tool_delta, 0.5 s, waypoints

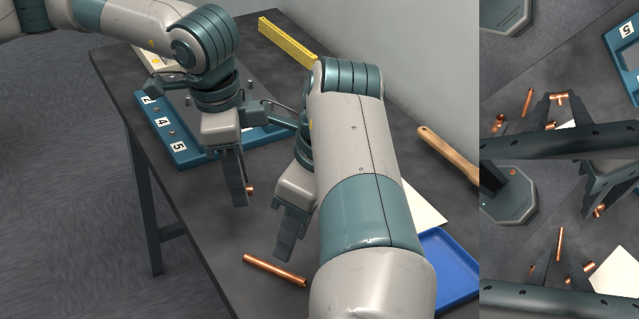R 66 577 503, -15 98 9, 50 0 87, 36. L -3 588 620, 17 99 0, -1 0 100, 40. Camera 664, 0 65 76, 100 1 0

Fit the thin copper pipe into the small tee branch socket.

R497500516500500501500 L453510482502500509490
